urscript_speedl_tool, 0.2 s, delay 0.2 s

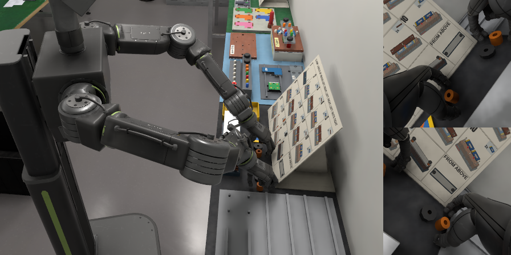R 208 882 794, 0 100 0, 99 0 -11, 46, tips 13 11 105, 20 70 106, 5 69 105, -8 34 55, -18 33 50. L 226 882 948, 0 100 0, -93 0 36, 46, tips 13 -11 105, 20 -69 106, 6 -69 105, -9 -33 55, -18 -33 50. Base. Camera 899, -1 63 78, 100 1 0

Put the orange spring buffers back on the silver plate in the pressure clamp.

speedl(in_tool([0.000, 0.000, 0.000, 0.00, 0.00, 0.00]), a=5) # right
rq_move(110) # right
set_thumb([0.000, 0.000, 0.000]) # right
set_index([0.000, 0.000, 0.000]) # right
set_middle([0.000, 0.000, 0.000]) # right
set_ring([0.000, 0.000, 0.000]) # right
set_little([0.000, 0.000, 0.000]) # right
speedl(in_tool([0.000, 0.000, 0.000, 0.00, 0.00, 0.00]), a=5) # left
rq_move(110) # left
set_thumb([0.000, 0.016, -0.002]) # left
set_index([-0.002, -0.005, -0.002]) # left
set_middle([-0.002, -0.015, -0.002]) # left
set_ring([0.000, 0.000, 0.000]) # left
set_little([0.000, 0.000, 0.000]) # left
set_base([0.000, 0.000, 0.00])
